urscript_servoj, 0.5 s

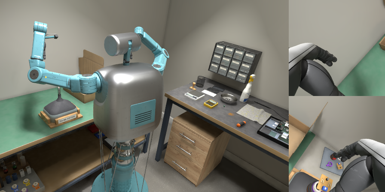R joints 102 52 -46 125 82 -115 65, 419 -235 410, 0 0 -100, 100 -3 0, 96, tips 15 -12 123, 24 105 124, 6 106 125. L joints 87 41 -23 90 51 -115 19, 552 352 419, 0 0 -100, -100 0 0, 96, tips 15 12 123, 21 -106 124, 4 -106 125. Torso joints 291. Base. Camera -903 661 909, 67 -58 -47, -59 -80 12
servoj([1.7800, 0.9001, -0.8112, 2.1807, 1.4255, -2.0142, 1.1310]) # right
rq_move(0) # right
set_thumb([0.015, -0.012, 0.123]) # right
set_index([0.024, 0.105, 0.124]) # right
set_middle([0.006, 0.106, 0.125]) # right
servoj([1.5161, 0.7082, -0.3934, 1.5658, 0.8921, -2.0121, 0.3246]) # left
rq_move(0) # left
set_thumb([0.015, 0.012, 0.123]) # left
set_index([0.021, -0.106, 0.124]) # left
set_middle([0.004, -0.106, 0.125]) # left
set_torso([0.291])
set_base([0.000, 0.000, 0.0000])

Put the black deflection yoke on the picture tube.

servoj([1.7792, 0.9006, -0.8112, 2.1811, 1.4241, -2.0128, 1.1305]) # right
set_index([0.023, 0.106, 0.124]) # right
servoj([1.5170, 0.7074, -0.3949, 1.5633, 0.8911, -2.0119, 0.3237]) # left
set_base([-0.009, -0.071, 0.3031])
